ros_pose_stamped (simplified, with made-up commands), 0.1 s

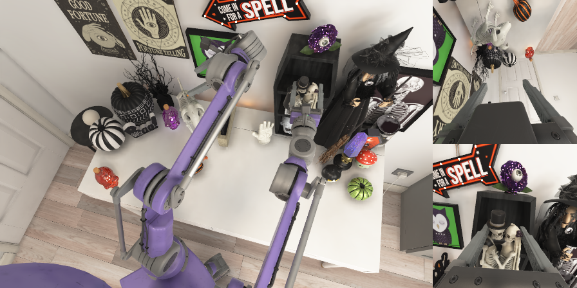R 631 336 455, 66 74 -10, 75 -67 0, 66. L 335 527 496, -55 49 -67, -66 -75 0, 80. Camera 190 -41 1213, 12 42 -90, 87 -49 -11
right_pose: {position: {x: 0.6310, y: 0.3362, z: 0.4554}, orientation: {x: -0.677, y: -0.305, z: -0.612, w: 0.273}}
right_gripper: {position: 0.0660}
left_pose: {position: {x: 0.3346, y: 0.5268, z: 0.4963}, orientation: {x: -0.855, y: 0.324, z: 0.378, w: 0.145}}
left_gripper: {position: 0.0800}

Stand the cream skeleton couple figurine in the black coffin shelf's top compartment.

right_pose: {position: {x: 0.6375, y: 0.3444, z: 0.4564}, orientation: {x: -0.676, y: -0.304, z: -0.613, w: 0.273}}
right_gripper: {position: 0.0566}
left_pose: {position: {x: 0.3341, y: 0.5267, z: 0.4965}, orientation: {x: -0.855, y: 0.324, z: 0.377, w: 0.145}}
